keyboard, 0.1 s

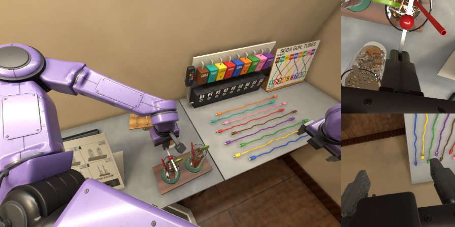R 503 422 207, 47 86 18, -35 0 94, 94. L -23 503 242, -2 100 1, -91 -1 -42, 4. Base. Head 20 51. Camera 1537, 0 78 63, 100 0 0

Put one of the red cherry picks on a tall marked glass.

L> f7 s1 x4
